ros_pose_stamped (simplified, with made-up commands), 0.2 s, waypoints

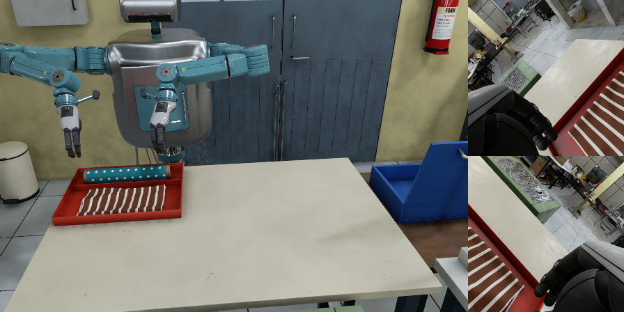R 522 -222 156, 10 1 -99, 98 15 10, 18, tips 15 30 125, 21 63 125, 4 63 126. L 519 29 156, 11 -1 -99, -99 13 -11, 18, tips 15 -30 124, 21 -63 125, 4 -63 125. Base. Camera 1627 174 685, -89 6 -46, 8 100 -2
right_pose: {position: {x: 0.5224, y: -0.2225, z: 0.1557}, orientation: {x: 0.651, y: 0.757, z: 0.039, w: 0.034}}
right_gripper: {position: 0.0180}
right_thumb: {thumb_x: 0.0148, thumb_y: 0.0304, thumb_z: 0.1245}
right_index: {index_x: 0.0210, index_y: 0.0633, index_z: 0.1254}
right_middle: {middle_x: 0.0038, middle_y: 0.0635, middle_z: 0.1256}
left_pose: {position: {x: 0.5193, y: 0.0285, z: 0.1559}, orientation: {x: -0.659, y: 0.751, z: -0.038, w: 0.037}}
left_gripper: {position: 0.0183}
left_thumb: {thumb_x: 0.0154, thumb_y: -0.0300, thumb_z: 0.1241}
left_index: {index_x: 0.0212, index_y: -0.0635, index_z: 0.1250}
left_middle: {middle_x: 0.0038, middle_y: -0.0632, middle_z: 0.1254}
base: {forward: 0.0000, left: 0.0000, turn_left: 0.000}

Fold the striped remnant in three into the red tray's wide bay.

right_pose: {position: {x: 0.5190, y: -0.2321, z: 0.1758}, orientation: {x: 0.639, y: 0.768, z: 0.035, w: 0.028}}
right_gripper: {position: 0.0183}
right_thumb: {thumb_x: 0.0156, thumb_y: 0.0296, thumb_z: 0.1244}
right_index: {index_x: 0.0209, index_y: 0.0638, index_z: 0.1253}
right_middle: {middle_x: 0.0038, middle_y: 0.0641, middle_z: 0.1253}
left_pose: {position: {x: 0.5152, y: 0.0373, z: 0.1756}, orientation: {x: -0.648, y: 0.760, z: -0.034, w: 0.032}}
left_gripper: {position: 0.0190}
left_thumb: {thumb_x: 0.0154, thumb_y: -0.0294, thumb_z: 0.1242}
left_index: {index_x: 0.0211, index_y: -0.0642, index_z: 0.1250}
left_middle: {middle_x: 0.0047, middle_y: -0.0637, middle_z: 0.1252}
base: {forward: -0.0006, left: 0.0007, turn_left: 0.000}
